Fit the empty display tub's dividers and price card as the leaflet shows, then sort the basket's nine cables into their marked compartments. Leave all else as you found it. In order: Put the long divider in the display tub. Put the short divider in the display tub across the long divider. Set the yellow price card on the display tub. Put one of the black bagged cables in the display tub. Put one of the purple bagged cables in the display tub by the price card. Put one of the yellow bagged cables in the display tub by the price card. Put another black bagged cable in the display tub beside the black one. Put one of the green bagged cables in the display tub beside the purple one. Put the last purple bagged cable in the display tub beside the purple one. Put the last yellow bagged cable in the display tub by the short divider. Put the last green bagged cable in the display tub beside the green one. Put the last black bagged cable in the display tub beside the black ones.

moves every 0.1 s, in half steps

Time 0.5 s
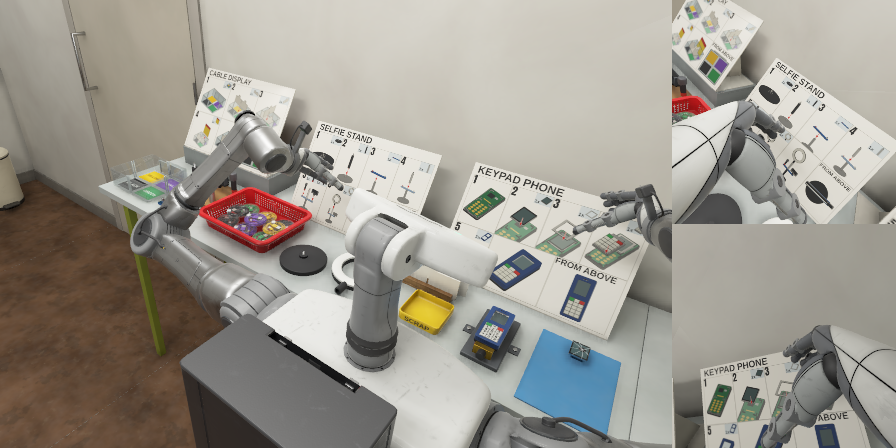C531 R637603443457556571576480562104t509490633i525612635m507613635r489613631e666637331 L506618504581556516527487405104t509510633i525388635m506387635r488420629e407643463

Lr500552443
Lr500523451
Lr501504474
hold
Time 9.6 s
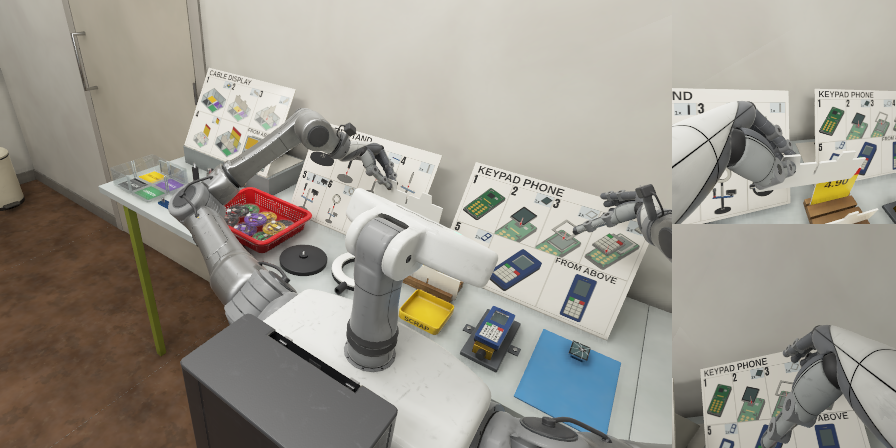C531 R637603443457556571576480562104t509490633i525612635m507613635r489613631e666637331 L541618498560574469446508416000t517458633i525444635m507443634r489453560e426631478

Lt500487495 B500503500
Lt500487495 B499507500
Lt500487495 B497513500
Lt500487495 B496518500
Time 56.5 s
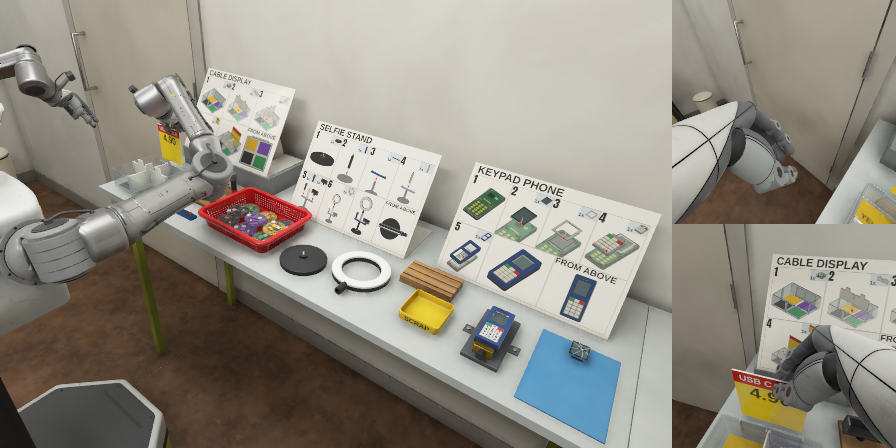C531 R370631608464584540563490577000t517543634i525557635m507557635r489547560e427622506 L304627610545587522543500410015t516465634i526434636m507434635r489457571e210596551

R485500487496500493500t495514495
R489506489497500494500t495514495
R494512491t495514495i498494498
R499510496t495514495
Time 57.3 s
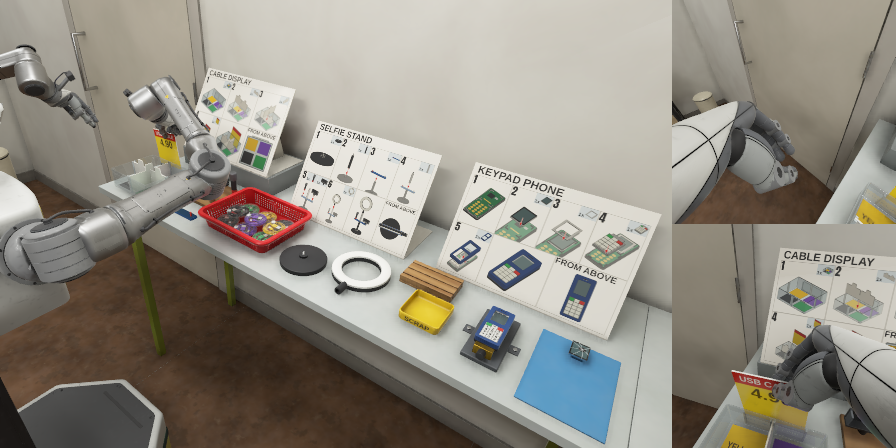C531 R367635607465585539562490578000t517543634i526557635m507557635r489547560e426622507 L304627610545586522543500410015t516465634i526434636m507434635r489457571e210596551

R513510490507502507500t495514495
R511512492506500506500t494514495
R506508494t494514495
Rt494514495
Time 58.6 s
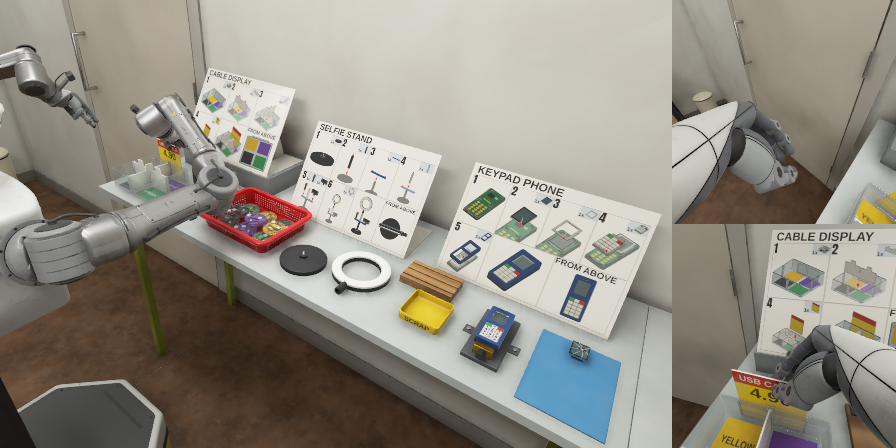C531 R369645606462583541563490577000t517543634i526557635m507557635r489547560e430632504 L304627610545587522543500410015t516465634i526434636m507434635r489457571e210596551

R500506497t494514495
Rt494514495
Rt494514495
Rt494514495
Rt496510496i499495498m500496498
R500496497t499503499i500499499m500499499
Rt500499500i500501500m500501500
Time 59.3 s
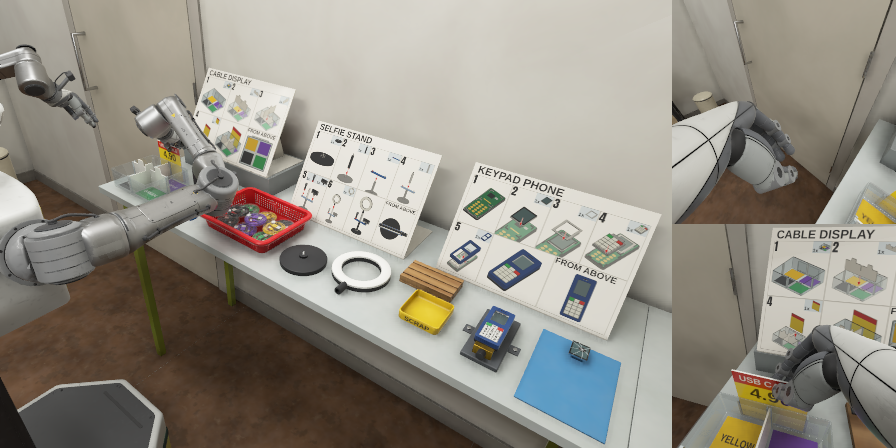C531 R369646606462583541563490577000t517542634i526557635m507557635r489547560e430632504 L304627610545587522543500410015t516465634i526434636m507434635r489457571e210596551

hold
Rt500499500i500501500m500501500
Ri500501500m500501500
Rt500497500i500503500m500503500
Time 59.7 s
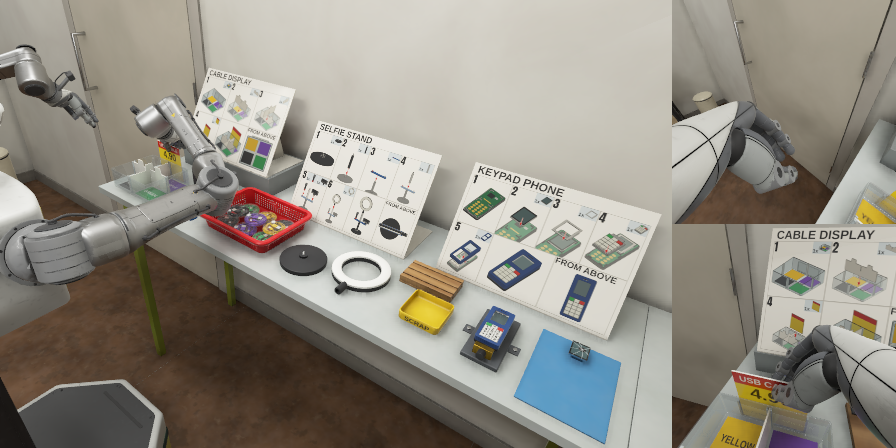C531 R369645606462583541563490577002t517541634i526559635m507559635r489547560e430632504 L304627610545587522543500410015t516465634i526434636m507434635r489457571e210596551

Rt499494500i500507500m500508500r500498503
Ri500507500r500499505 Lt499505501i499493502m499503498
Rr500499506 Lt497518502i498478503m498515484
Rr500499506 Lt494533501i494465501m499519465
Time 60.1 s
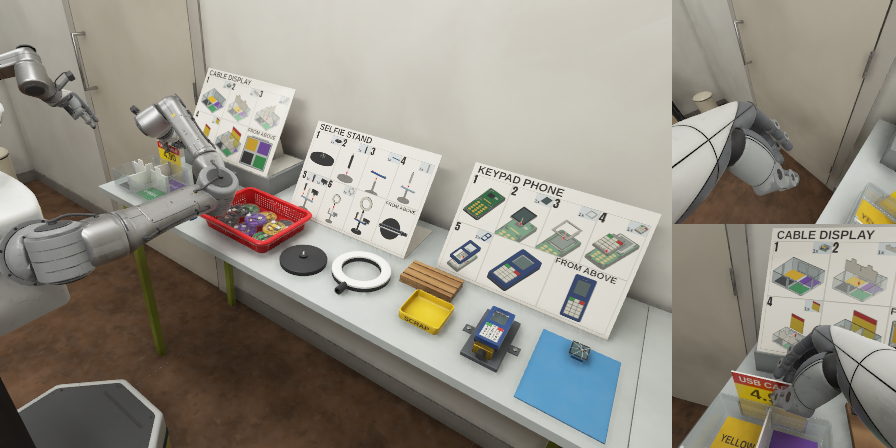C531 R369645606462583541563490577015t516535634i526566635m507566635r489545565e430632504 L304627610545587522543500410023t515471636i525424638m506440630r489457571e210596551

Rr500499505 Lt494537498i495466498m500512456
Rr500498504 Lt496527497i494477496m501502467
Li495489497m501500483
Lm501500493
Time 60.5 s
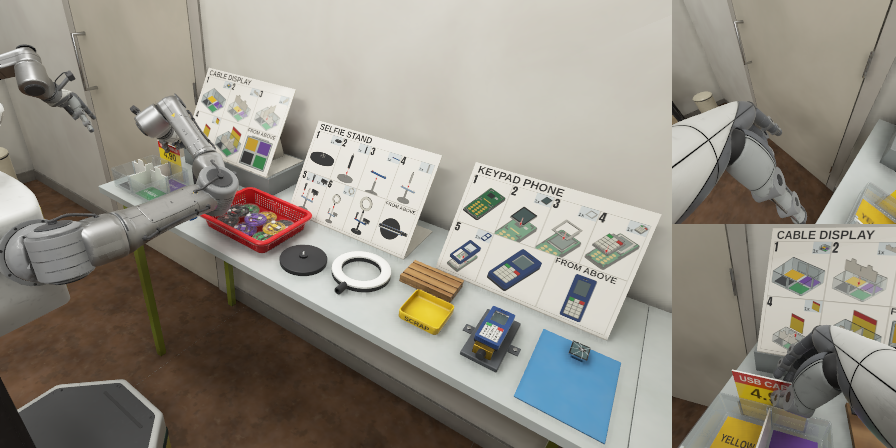C531 R369645606462583541563490577016t516535634i526567635m507567635r489543571e430632504 L304627610545587522543500410072t509509633i517389635m507453583r489457571e210596551

hold
R501492496 Lt501497500i500504501
R504472493 Lt501494500i500508501
R510450487 Lt501491501i500510501
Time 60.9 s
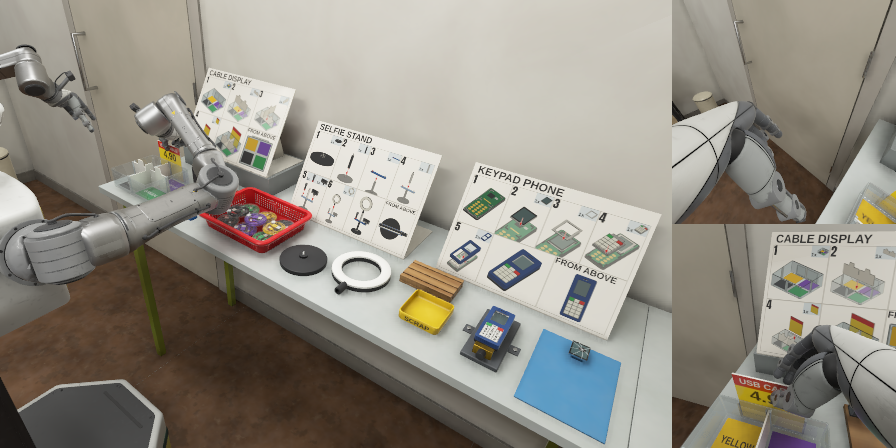C531 R370642605462583541563490577016t516535634i526567635m507567635r489543571e430631504 L304627610545587522543500410065t510505633i516395636m507453581r489457571e210596551

R526434469 Lt502491500i500510500
R542428451 Lt502490500i500510500
R559434434e549476461 Lt502489500i500510500
R566444424e556486451 Lt502490500i500510500
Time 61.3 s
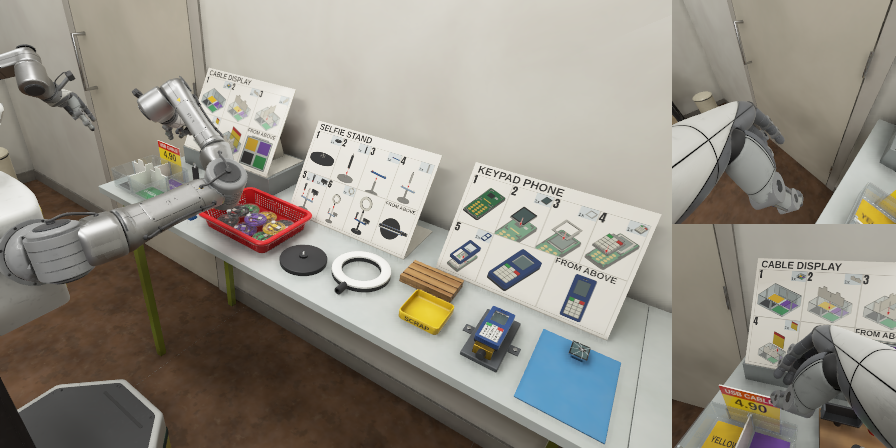C531 R377630597462583542563490577016t516535634i526567635m507567635r489543571e438624498 L304627610545586522543500410048t511493634i516406636m507453581r489457571e210596551

R570454420499500501500e561494440 Lt502489500i500511500
R574460419499502501500e560494436 L503498494t502489500i500511500
R576468417500504503500e557498433 L520498483500504500500t502490500i500506500
R576474417500504503500e556506429 L543498472500510503500t501493501i500505500
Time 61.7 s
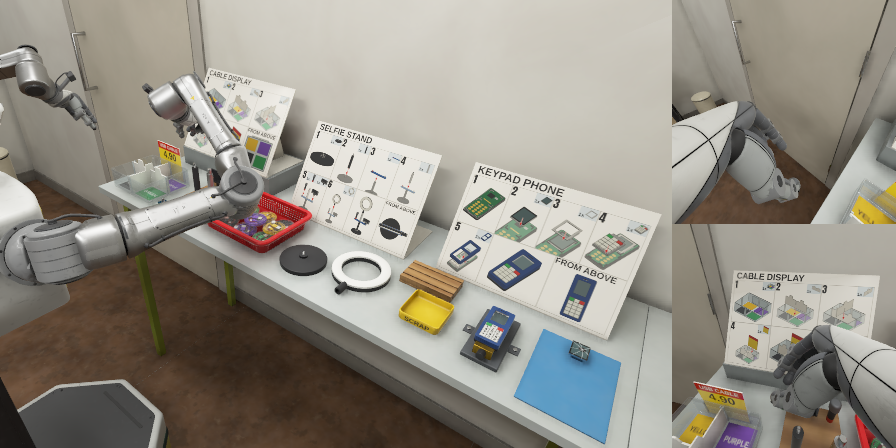C531 R394621579462582543565490575016t516535634i526567635m507567635r489543571e450623485 L306627608546586521541500409027t514479634i516419636m507453581r489457571e210595551

R580484416500504503500 L568498456500514503500t499502500
R582492415500506503500 L587500443500518503500t500498499i501510498m500500498r500500499
R582496415501508504500 L594500439501520504500t500500499i500502500m499500500r500500501
R579496415500508506500 L595500437501520504500t500499500i500501500e576434526
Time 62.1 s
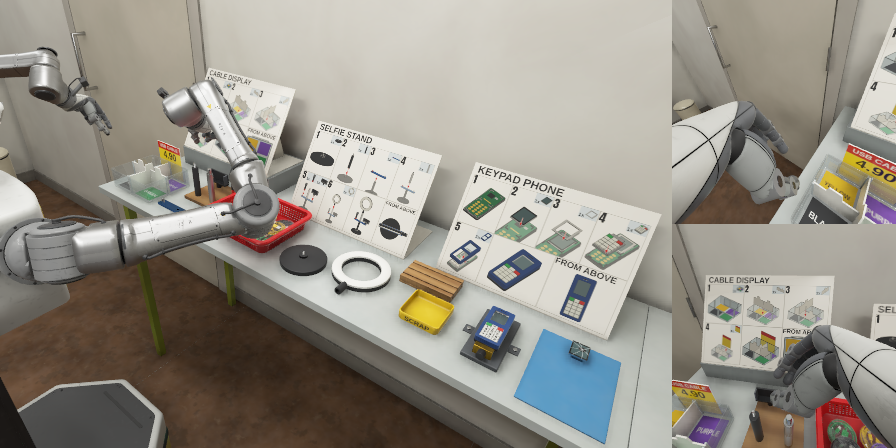C531 R410620562462580546569491572016t516535634i526567635m507567635r489543571e461625467 L324628597545588516530502405022t514477633i517425635m507453580r489457571e220585557

R580498416500508506500 L595500437500520503500t500494500i500504500m500500499r500500499e583432522
R580498416500508503500 L594498439500520503500t500500501i499498500m501500500r500500499
R580496416500508503500 L594500439499520504500t500499500i500499500
R580496416500508506500 L594500439499520504500i500496500m500500501r500500501
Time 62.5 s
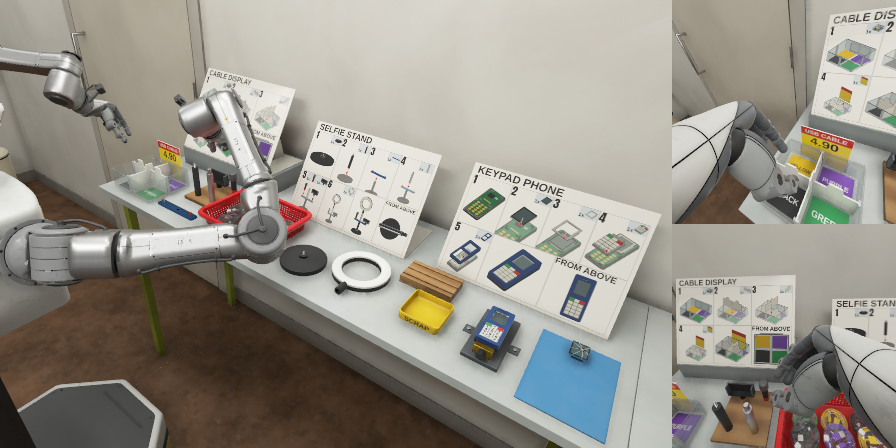C531 R426619545463579549573492568016t516535634i526567635m507567635r489543571e469628446 L344628584544589509516502401021t514476634i517424635m507453580r489457571e238572561

R580498416500506506500e515518393 L595500440500520503500e599450512
R580498416501508504500e510518393 L597500442500522503500i499499500e602454507
R579496417501508504500e503514394 L597498442500524503500e599462504
R576496417501508504500 L597498445500524503500e599472504
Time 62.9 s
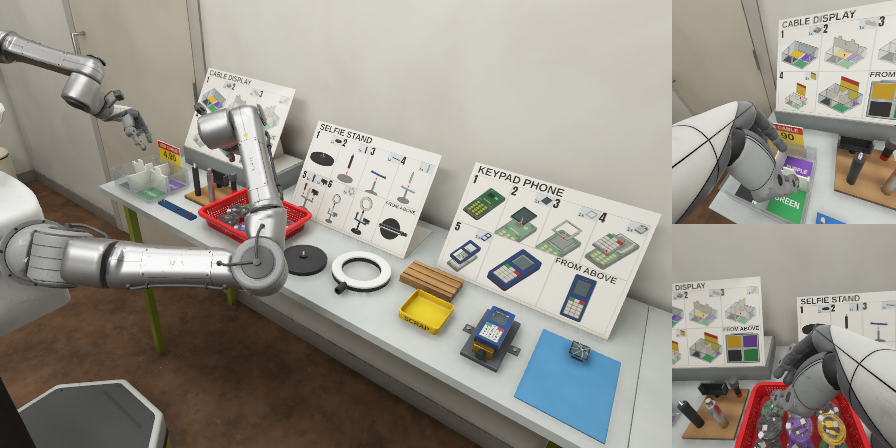C531 R443618528463577552577494564016t516535634i526567635m507567635r489543571e471631423 L364629572542591503501503400022t514476634i516423635m507453580r489457571e259562562

R576496417501508504500 L597498447500524503500e600478503
R577496419500508503500 L598498449500526503500e599484501
R577496419500508503500 L600496450500526503500e596490498
R576496420501508504500 L598498452501526504500e595496497
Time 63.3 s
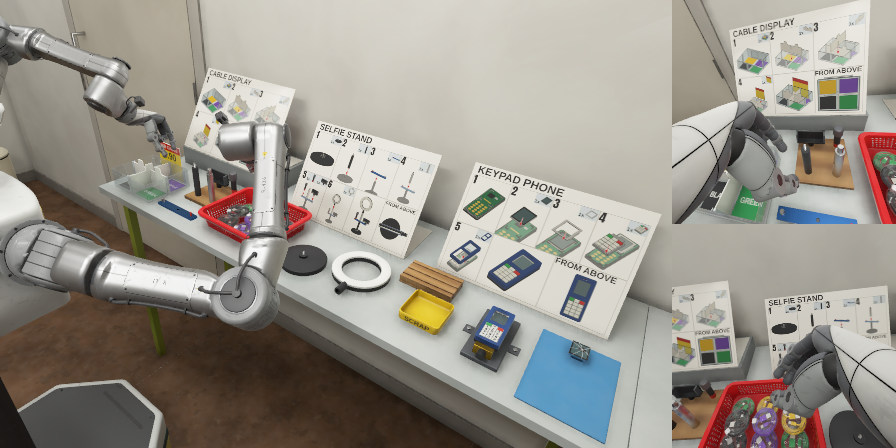C531 R458618513464575555580495559016t516535634i526567635m507567635r489543571e468631400 L383629562539592496485502401022t514476634i516423635m507453580r489457571e279557562

R576496420501508504500 L598496452500526503500e593502495
R574496419501508504500 L598496452500528503500e592506494
R574496419501508504500e479526447 L598500452500528503500e591512493
R577496419500508503500e482532462 L597508456500526503500e592520494
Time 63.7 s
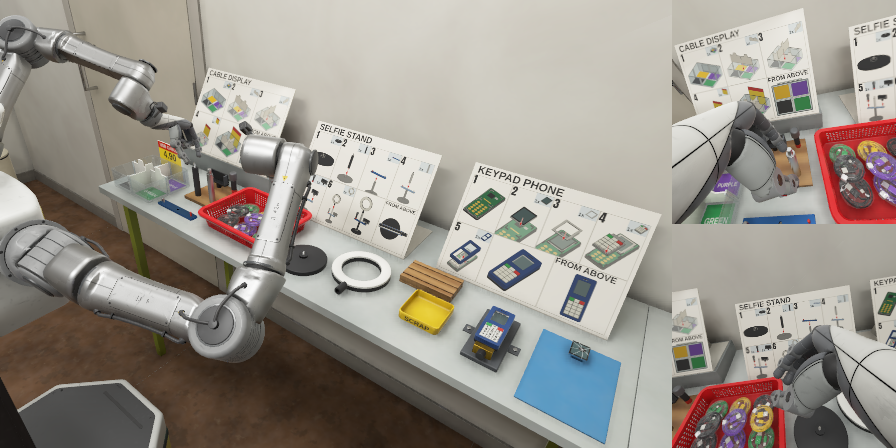C531 R476617495465573559584497554016t516535634i526567635m507567635r489543571e462634385 L406629550533594489464501407022t514476634i516423635m507453580r489457571e299558560

R576496420500508503500 L594528470500524503500e589532500
R576496420501508504500 L585554487500522503500e585544507
R574498422501508504500 L568576504500518500500e575552514
R573498423500508503500 L555588513500512500500
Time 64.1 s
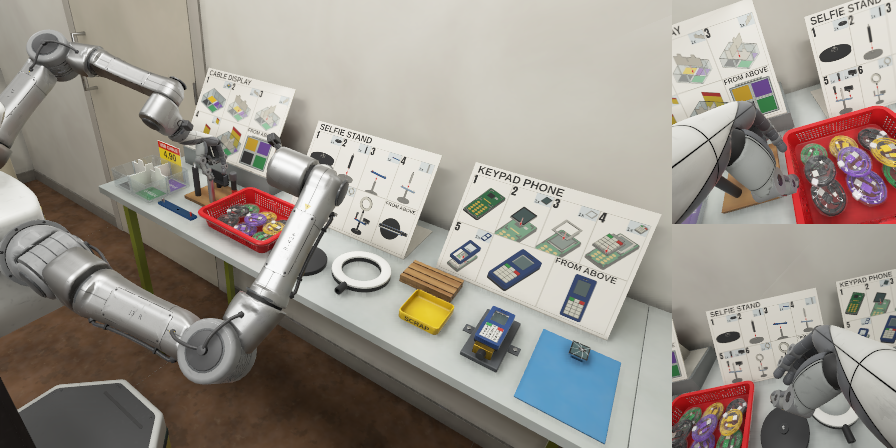C531 R490617480466571561587498550016t516535634i526567635m507567635r489543571e459640379 L421640547528595485452500412022t514476634i516423635m507453580r489457571e316565560

R560496436500506503500 L539580517501510499500
R544498451500504503500 L528562514501508499500
R522498473 L514532511
R504498490 L503510506
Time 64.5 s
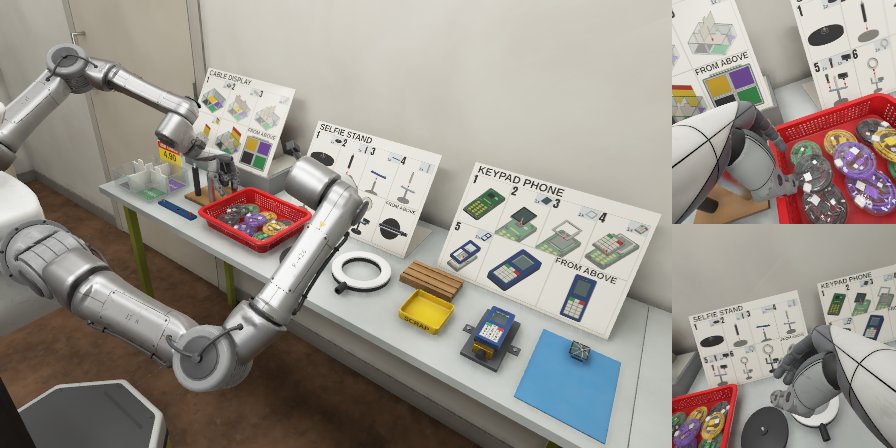C531 R501616469467570563588500547016t516535634i526567635m507567635r489543571e458642376 L429653549527595483447500415022t514476634i516423635m507453580r489457571e324574563

hold
R497498500
hold
hold
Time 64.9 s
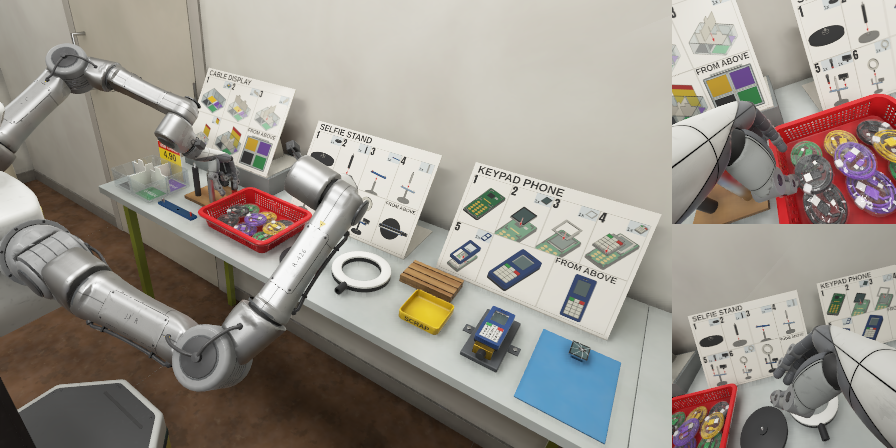C531 R501616469467571563588500547016t516535634i526567635m507567635r489543571e458641376 L429653549527595483448500415022t514476634i516423635m507453580r489457571e324574563

R496498501 L497498503
R494498503 L493498504
L494498503
hold
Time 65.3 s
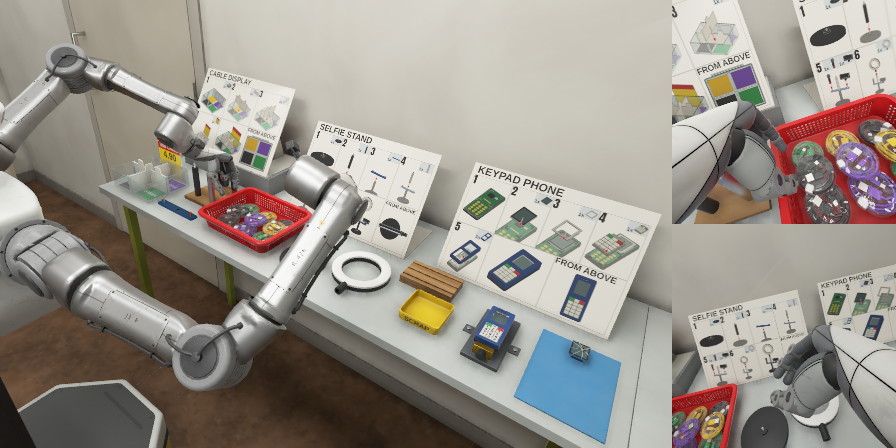C531 R501616470467571563588500547016t516535634i526567635m507567635r489543571e458641376 L428653550527595483448500415022t514476634i516423635m507453580r489457571e323574563

R497498500500502500500
hold
L503504494500498500500
L514520483500494500500
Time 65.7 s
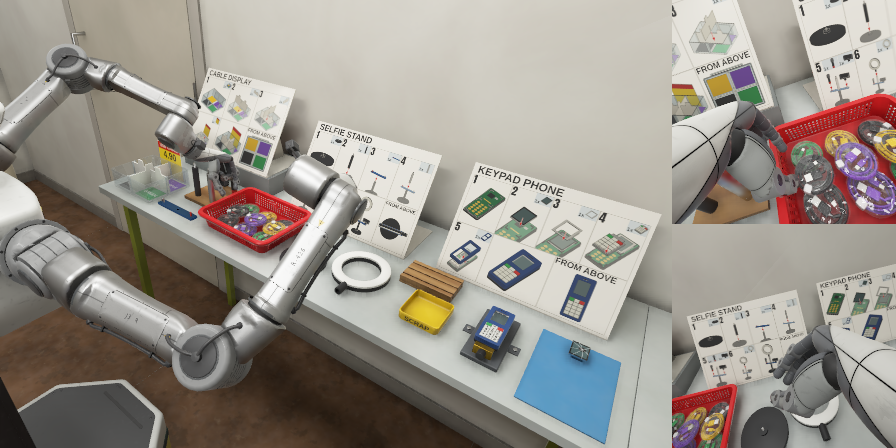C531 R500616470467571563589500546016t516535634i526567635m507567635r489543571e458641376 L429654549527595484449500414022t514476634i516423635m507453580r489457571e324574563

L527538471500490500500
L534556464500488500500
L529560466500490500500
L514552483501494499500
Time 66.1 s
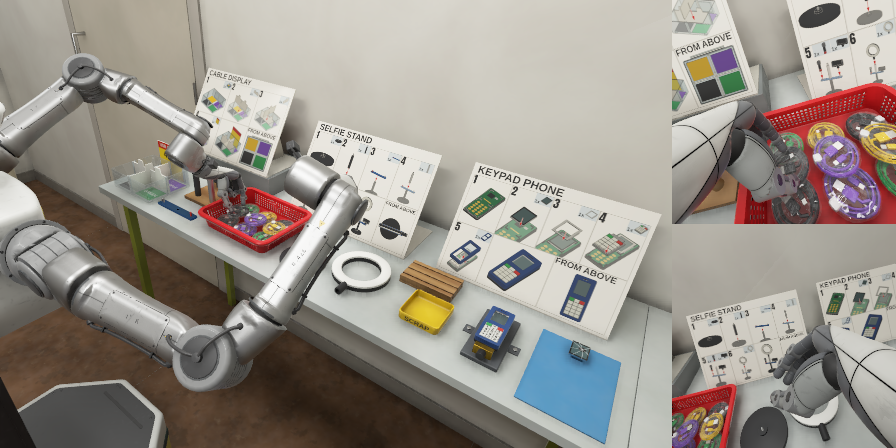C531 R501617470467571563589500546016t516535634i526567635m507567635r489543571e458641376 L436665543528595485455500411022t514476634i516423635m507453580r489457571e336579558

L501534496
L494516500
hold
hold
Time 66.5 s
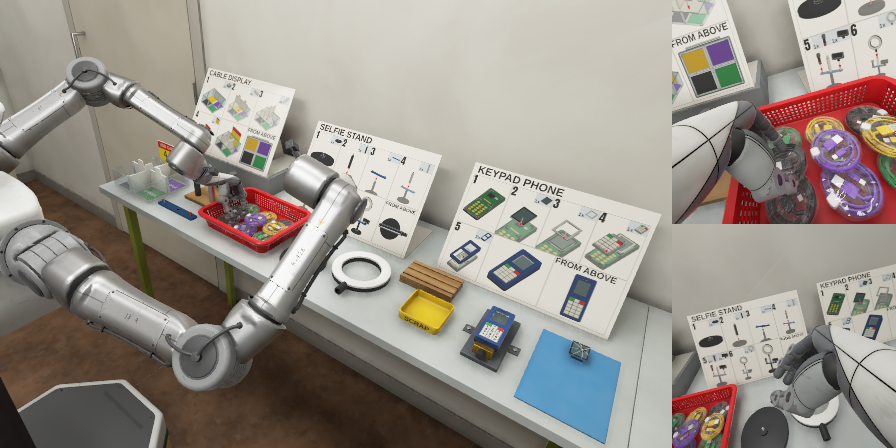C531 R501616470467571563589500546016t516535634i526567635m507567635r489543571e458641376 L435668543529595486455500411021t514475634i516423635m507453580r489457571e338581557

Lt500501501
Lt500498500i500502500
Lt500496500i500504500
Lt501495500
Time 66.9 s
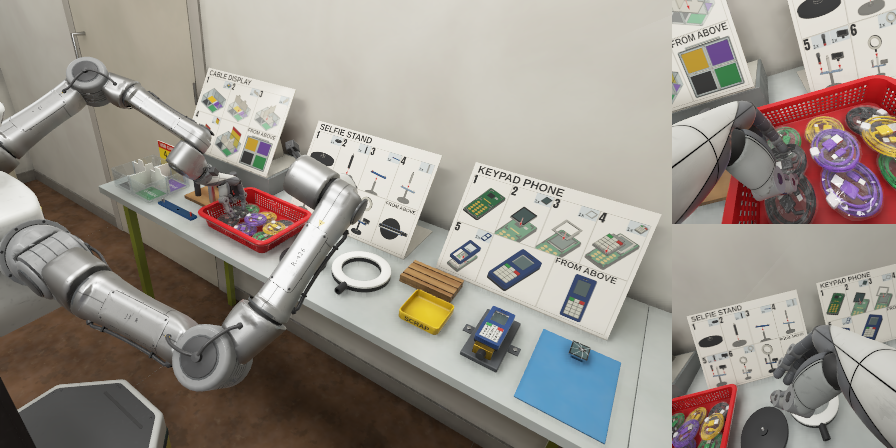C531 R501616470467571563589500546016t516535634i526567635m507567635r489543571e458641376 L436669543529595486455500411019t515474634i516424635m507453580r489457571e338581557

Li500504500
Lt501496500i500505500
R496498499 Lt501496500i500505500
Lt501496500i501506500
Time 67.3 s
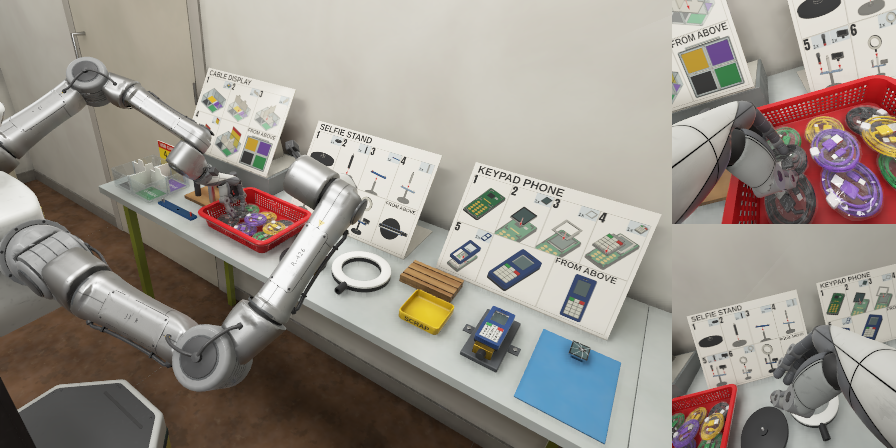C531 R500616470467571563589500546016t516535634i526567635m507567635r489543571e458641376 L436669543529595486455500411013t515470634i516428636m507453580r489457571e338581557

Lt501496500i501506500
Lt501495500i501506500
Lt501495500i500507500
Lt501494500i500508500
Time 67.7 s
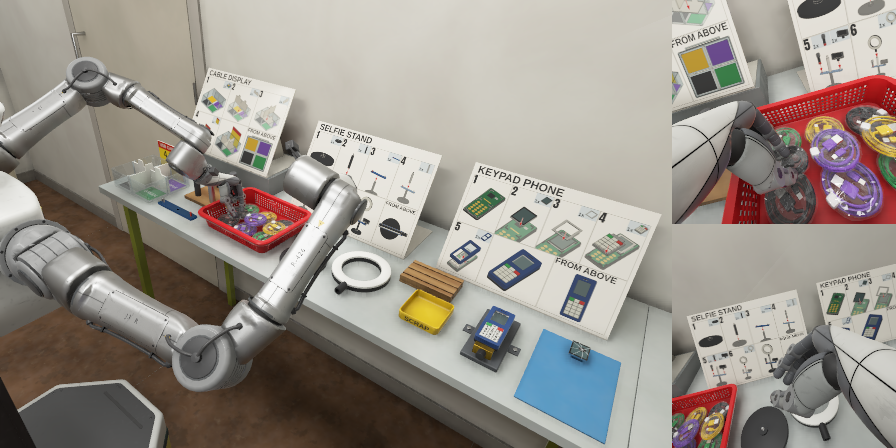C531 R500616470467571563589500546016t516535634i526567635m507567635r489543571e458641376 L436669543529595486455500411007t516467635i517434637m507453580r489457571e338581557

Lt501494499i501509499
Lt501493500i501510499
Lt501493499i501509498
Lt501493499i501509498
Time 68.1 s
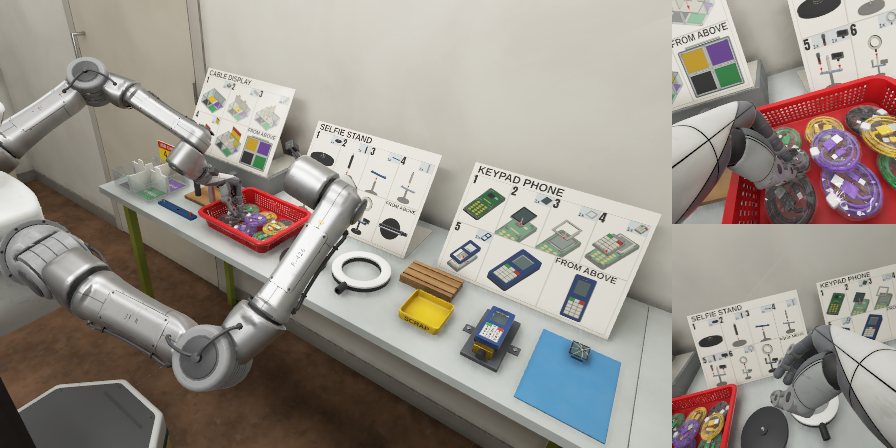C531 R500616470467571563589500546016t516535634i526567635m507567635r489543571e458641376 L436669543529595486455500411000t516463635i517441636m507453580r489457571e338581557

Lt501492499i501508498
hold
Lt501497499i501504499
Lt501490497i502510497m500500499r500500499
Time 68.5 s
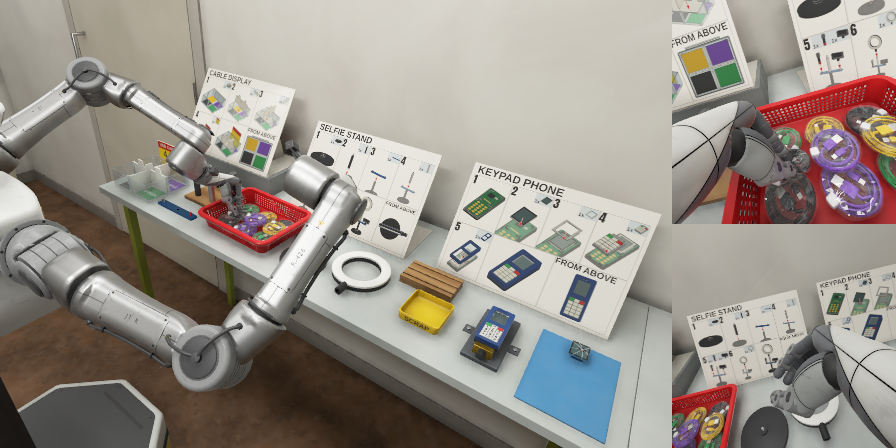C531 R500616470467571563589500546016t516535634i526567635m507567635r489543571e458641376 L436669543529595486455500411000t516461635i518443636m507453580r489457571e338581557

Lt502483494i503516494m500500496r500500497
Lt502479492i503521491
Lt502479493m500500497r500500497
Lt502479493m500500497r500500497
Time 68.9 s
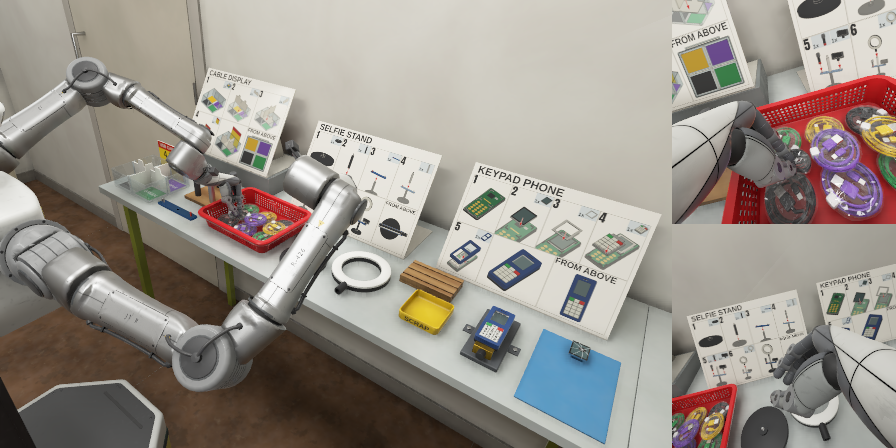C531 R500616470467571563589500546016t516535634i526567635m507567635r489543571e458641376 L436669543529595486455500411000t517460635i520443636m507453576r489456568e338581557

Lt502480493i501521491m500500497r500500497
L499488499t502480493m500500497r500500497
L499470499t502480493m500500497r500499497e496488493
L491448506t502480493m500500497r500499497e483476497
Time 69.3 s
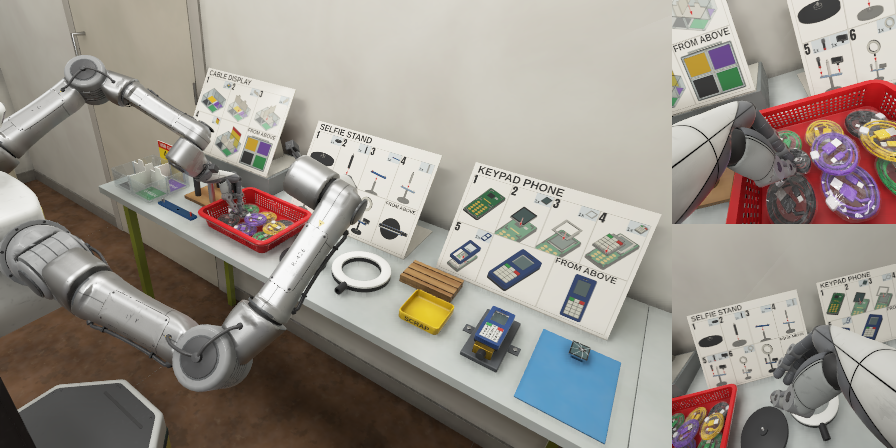C531 R501617470467571563589500546016t516535634i526567635m507567635r489543571e458642376 L436665543529595486455500411000t517460635i520443636m507453572r489456564e337579557

L477430514t502480493m500500497r500499497e465468507
L466428522t502480493m500500497e453470515
L457448531t502480493m500499498r500499498e450478521
L461468529t502480492e460488519
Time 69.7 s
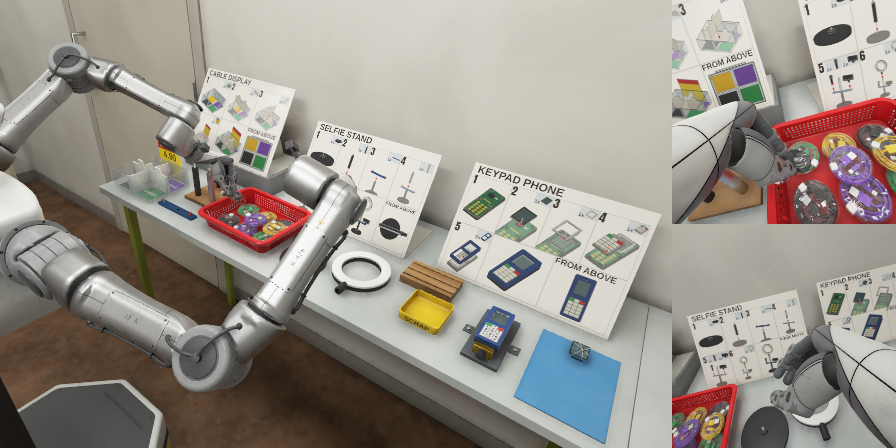C531 R500616470467571563589500546016t516535634i526567635m507567635r489543571e458642376 L430653547529595486455501411000t517460635i520443636m507452568r489455561e328573559

Lt502480492m500499499r500498499e480498511
L493496504t502480492
Lt502480493
Lt502480493
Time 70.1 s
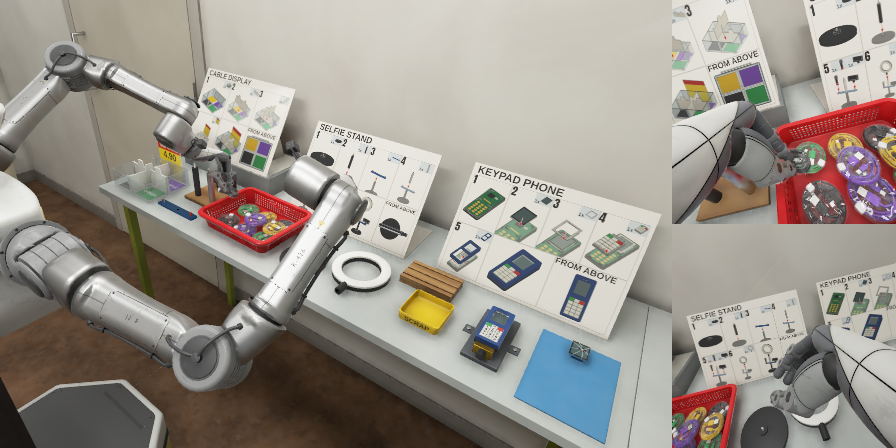C531 R501617470467571563589500546016t516535634i526567635m507567635r489543571e458642376 L428652549529595486455500411000t517460635i520444636m507451568r489453560e325572560

Lt502480493
L490486498t502480493
L482458496499498501500t502480493
L470428493499496501500t502480493
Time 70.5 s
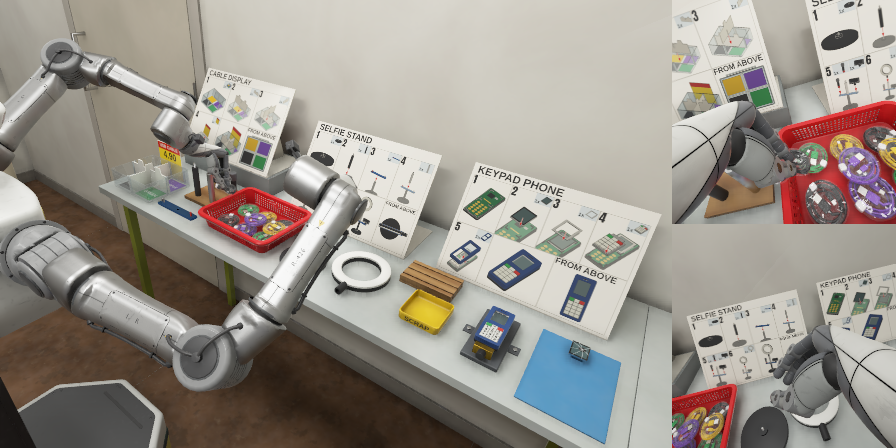C531 R501617470467571563589500546016t516535634i526567635m507567635r489543571e458642376 L426647549528595486456500410000t517460635i520444636m507451568r489453560e323570560

L462404490500494503500t502480493
L449398494501492504500t502480493e451452484
L435402508500486506500t502480493e441452485
L421424525500482508500t502479493
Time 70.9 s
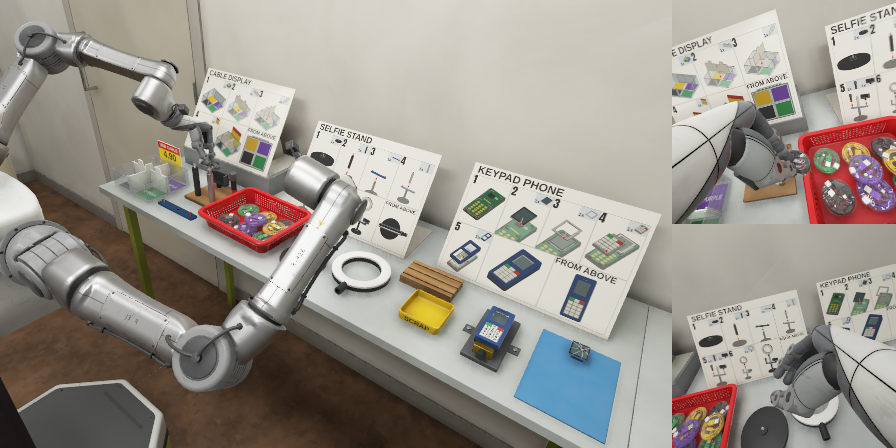C531 R500616470467570563589500546016t516535634i526567635m507567635r489543571e458642376 L414627549527596488463499407000t517461635i520444636m507451568r489453560e312560558

L409452541500478511500t502479493
L402476554500474511500t502479493
L397492561501472513500t502479492
L399498563500472514500t502479492e439492506
